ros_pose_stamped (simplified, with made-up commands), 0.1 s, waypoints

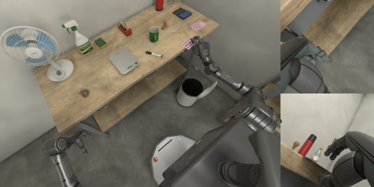R 653 -597 882, 87 -29 -41, 39 -13 91, 49, tips 18 36 148, 28 104 150, 7 102 149, -12 48 78, -25 47 71. L 539 461 785, -45 1 -89, -84 32 43, 114, tips 18 13 147, 25 -124 148, 5 -125 149, -15 -125 145, -33 -123 122. Camera 240 163 1645, 39 -20 -90, -60 -80 -8
right_pose: {position: {x: 0.6534, y: -0.5971, z: 0.8823}, orientation: {x: 0.681, y: 0.490, z: 0.319, w: 0.441}}
right_gripper: {position: 0.0490}
right_thumb: {thumb_x: 0.0181, thumb_y: 0.0361, thumb_z: 0.1484}
right_index: {index_x: 0.0277, index_y: 0.1036, index_z: 0.1496}
right_middle: {middle_x: 0.0074, middle_y: 0.1022, middle_z: 0.1494}
right_ring: {ring_x: -0.0119, ring_y: 0.0480, ring_z: 0.0782}
right_little: {little_x: -0.0253, little_y: 0.0467, little_z: 0.0705}
left_pose: {position: {x: 0.5389, y: 0.4614, z: 0.7853}, orientation: {x: 0.566, y: -0.790, z: -0.140, w: 0.188}}
left_gripper: {position: 0.1142}
left_thumb: {thumb_x: 0.0179, thumb_y: 0.0126, thumb_z: 0.1470}
left_index: {index_x: 0.0251, index_y: -0.1241, index_z: 0.1484}
left_middle: {middle_x: 0.0047, middle_y: -0.1245, middle_z: 0.1491}
left_ring: {ring_x: -0.0149, ring_y: -0.1253, ring_z: 0.1447}
left_little: {little_x: -0.0334, little_y: -0.1230, little_z: 0.1224}

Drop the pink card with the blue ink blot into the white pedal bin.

right_pose: {position: {x: 0.6562, y: -0.5967, z: 0.8843}, orientation: {x: 0.675, y: 0.487, z: 0.325, w: 0.448}}
right_gripper: {position: 0.0355}
right_thumb: {thumb_x: 0.0181, thumb_y: 0.0364, thumb_z: 0.1484}
right_index: {index_x: 0.0277, index_y: 0.0900, index_z: 0.1495}
right_middle: {middle_x: 0.0074, middle_y: 0.0878, middle_z: 0.1494}
right_ring: {ring_x: -0.0120, ring_y: 0.0479, ring_z: 0.0789}
right_little: {little_x: -0.0248, little_y: 0.0467, little_z: 0.0705}
left_pose: {position: {x: 0.5391, y: 0.4617, z: 0.7850}, orientation: {x: 0.566, y: -0.791, z: -0.137, w: 0.186}}
